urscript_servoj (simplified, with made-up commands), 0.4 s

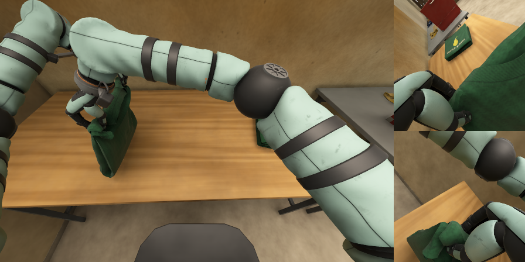R joints 112 5 -64 65 126 -75 6, 378 265 296, 0 0 -100, -15 99 0, 7, tips 12 31 103, 14 51 105, 4 51 105. L joints 82 60 -41 58 149 -117 -21, 585 297 296, 0 0 -100, -15 99 0, 7, tips 12 -33 103, 15 -53 105, 3 -53 105. Torso joints 236. Base. Head 0 42. Camera 146 7 556, 65 0 -76, 0 -100 0
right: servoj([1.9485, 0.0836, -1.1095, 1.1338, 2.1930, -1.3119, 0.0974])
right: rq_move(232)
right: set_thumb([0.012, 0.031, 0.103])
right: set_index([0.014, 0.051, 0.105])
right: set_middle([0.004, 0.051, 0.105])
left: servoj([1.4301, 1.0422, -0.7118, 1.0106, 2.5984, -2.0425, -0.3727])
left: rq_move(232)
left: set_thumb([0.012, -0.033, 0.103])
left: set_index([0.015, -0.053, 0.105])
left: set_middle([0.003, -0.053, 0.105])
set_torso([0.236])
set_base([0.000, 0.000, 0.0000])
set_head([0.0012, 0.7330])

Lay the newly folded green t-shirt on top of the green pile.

right: servoj([1.9492, 0.0842, -1.1096, 1.1367, 2.1920, -1.3105, 0.0995])
right: rq_move(255)
right: set_thumb([0.016, 0.055, 0.092])
right: set_index([0.016, 0.033, 0.097])
right: set_middle([0.004, 0.042, 0.101])
left: servoj([1.4299, 1.0436, -0.7116, 1.0129, 2.5984, -2.0420, -0.3714])
left: rq_move(255)
left: set_thumb([0.016, -0.056, 0.092])
left: set_index([0.016, -0.034, 0.097])
left: set_middle([0.004, -0.045, 0.101])
set_base([0.030, -0.093, -0.0700])
set_head([-0.0003, 0.7314])
